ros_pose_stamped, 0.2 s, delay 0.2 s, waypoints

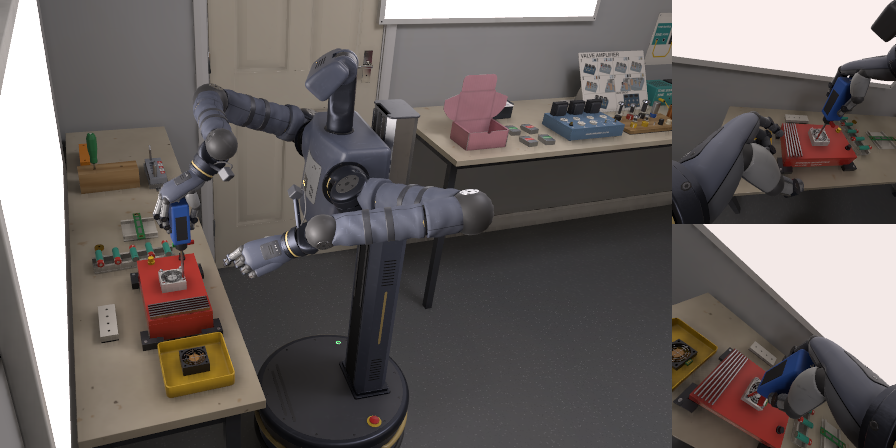R 496 183 255, 5 0 -100, 99 15 5, 35, tips 16 17 124, 19 67 126, 3 67 125, -12 54 120, -28 60 109. L 360 319 237, 18 -70 -69, -97 -26 0, 50, tips 15 -2 124, 15 -91 125, 6 -43 74, -10 -40 66, -21 -39 60. Camera 574 1500 1041, -29 -81 -51, -95 30 7
right_pose: {position: {x: 0.4964, y: 0.1830, z: 0.2547}, orientation: {x: 0.653, y: 0.757, z: 0.018, w: 0.018}}
right_gripper: {position: 0.0354}
right_thumb: {thumb_x: 0.0160, thumb_y: 0.0166, thumb_z: 0.1240}
right_index: {index_x: 0.0186, index_y: 0.0669, index_z: 0.1259}
right_middle: {middle_x: 0.0032, middle_y: 0.0669, middle_z: 0.1253}
right_ring: {ring_x: -0.0120, ring_y: 0.0537, ring_z: 0.1198}
right_little: {little_x: -0.0276, little_y: 0.0603, little_z: 0.1091}
left_pose: {position: {x: 0.3604, y: 0.3185, z: 0.2366}, orientation: {x: 0.730, y: -0.560, z: 0.309, w: 0.239}}
left_gripper: {position: 0.0503}
left_thumb: {thumb_x: 0.0151, thumb_y: -0.0022, thumb_z: 0.1242}
left_index: {index_x: 0.0147, index_y: -0.0915, index_z: 0.1250}
left_middle: {middle_x: 0.0061, middle_y: -0.0435, middle_z: 0.0740}
left_ring: {ring_x: -0.0096, ring_y: -0.0402, ring_z: 0.0659}
left_little: {little_x: -0.0214, little_y: -0.0391, little_z: 0.0597}

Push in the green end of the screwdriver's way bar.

right_pose: {position: {x: 0.4963, y: 0.1832, z: 0.2464}, orientation: {x: 0.652, y: 0.757, z: 0.012, w: 0.023}}
right_gripper: {position: 0.0199}
right_thumb: {thumb_x: 0.0159, thumb_y: 0.0576, thumb_z: 0.1100}
right_index: {index_x: 0.0196, index_y: 0.0409, index_z: 0.1160}
right_middle: {middle_x: 0.0050, middle_y: 0.0502, middle_z: 0.1176}
right_ring: {ring_x: -0.0110, ring_y: 0.0537, ring_z: 0.1198}
left_pose: {position: {x: 0.3606, y: 0.3184, z: 0.2370}, orientation: {x: 0.730, y: -0.560, z: 0.309, w: 0.238}}
left_gripper: {position: 0.0499}
left_thumb: {thumb_x: 0.0150, thumb_y: -0.0021, thumb_z: 0.1242}
left_index: {index_x: 0.0149, index_y: -0.0919, index_z: 0.1257}
left_middle: {middle_x: 0.0061, middle_y: -0.0431, middle_z: 0.0742}
left_little: {little_x: -0.0212, little_y: -0.0391, little_z: 0.0598}
